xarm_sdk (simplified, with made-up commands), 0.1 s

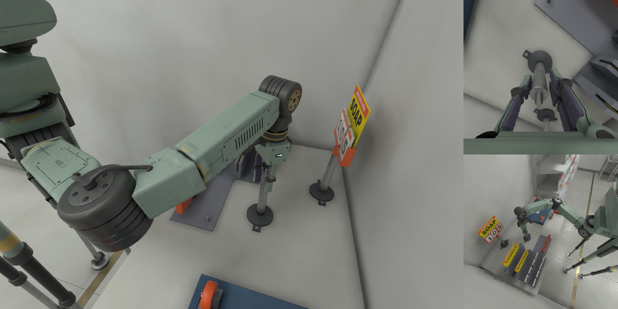R 749 140 141, 0 0 -100, -53 85 0, 33. Base. Camera 760 -304 562, -19 77 -61, 97 25 2
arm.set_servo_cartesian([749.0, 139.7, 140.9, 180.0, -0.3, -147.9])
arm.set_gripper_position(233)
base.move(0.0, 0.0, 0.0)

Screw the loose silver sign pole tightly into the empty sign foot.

arm.set_servo_cartesian([749.0, 139.9, 140.9, 180.0, -0.3, -140.0])
arm.set_gripper_position(132)
base.move(-0.1, 0.0, 0.0)
